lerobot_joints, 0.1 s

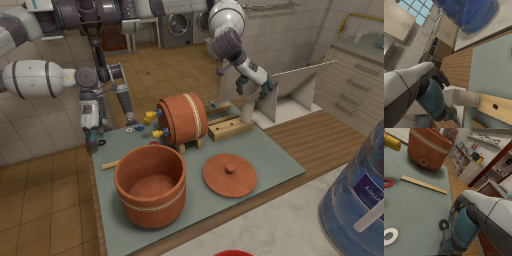R joints 103 44 -97 127 38 -94 108, 618 -110 37, 0 0 -100, 92 -38 0, 29, tips 24 24 134, 24 92 135, 9 55 92. L joints 133 54 -116 88 60 -91 72, 789 517 202, -27 28 -92, -70 -71 -1, 64, tips 21 -16 153, 30 -100 154, 5 -101 155. Torso joints 462. Base. Camera 1372 -52 656, -68 35 -64, 44 90 2
{"right_j1.pos": 103.0, "right_j2.pos": 43.7, "right_j3.pos": -97.4, "right_j4.pos": 126.8, "right_j5.pos": 38.2, "right_j6.pos": -94.5, "right_j7.pos": 108.2, "right_grip.pos": 24, "right_thumb_x.pos": 23.7, "right_thumb_y.pos": 24.0, "right_thumb_z.pos": 133.5, "right_index_x.pos": 24.4, "right_index_y.pos": 92.1, "right_index_z.pos": 135.2, "right_middle_x.pos": 8.9, "right_middle_y.pos": 54.7, "right_middle_z.pos": 92.3, "left_j1.pos": 133.4, "left_j2.pos": 54.0, "left_j3.pos": -116.1, "left_j4.pos": 88.4, "left_j5.pos": 59.5, "left_j6.pos": -91.3, "left_j7.pos": 72.1, "left_grip.pos": 54, "left_thumb_x.pos": 21.3, "left_thumb_y.pos": -16.0, "left_thumb_z.pos": 153.0, "left_index_x.pos": 30.0, "left_index_y.pos": -99.8, "left_index_z.pos": 154.3, "left_middle_x.pos": 5.4, "left_middle_y.pos": -100.6, "left_middle_z.pos": 154.6, "t1.pos": 462.2, "forward.pos": 0.0, "left.pos": 0.0, "turn_left.pos": 0.0}

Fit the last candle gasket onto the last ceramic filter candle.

{"right_j1.pos": 102.5, "right_j2.pos": 43.6, "right_j3.pos": -97.6, "right_j4.pos": 126.5, "right_j5.pos": 37.6, "right_j6.pos": -94.2, "right_j7.pos": 108.3, "right_grip.pos": 25, "right_thumb_x.pos": 24.1, "right_thumb_y.pos": 24.2, "right_thumb_z.pos": 134.1, "right_index_x.pos": 24.3, "right_index_y.pos": 92.2, "right_index_z.pos": 135.1, "right_middle_x.pos": 8.9, "right_middle_y.pos": 54.7, "right_middle_z.pos": 91.6, "left_j1.pos": 133.4, "left_j2.pos": 54.0, "left_j3.pos": -116.1, "left_j4.pos": 88.4, "left_j5.pos": 59.5, "left_j6.pos": -91.3, "left_j7.pos": 72.1, "left_grip.pos": 54, "left_thumb_x.pos": 21.4, "left_thumb_y.pos": -16.4, "left_thumb_z.pos": 153.0, "left_index_x.pos": 30.0, "left_index_y.pos": -99.4, "left_index_z.pos": 154.3, "left_middle_x.pos": 5.5, "left_middle_y.pos": -100.5, "left_middle_z.pos": 153.8, "t1.pos": 462.2, "forward.pos": -0.2, "left.pos": 0.0, "turn_left.pos": 0.0}
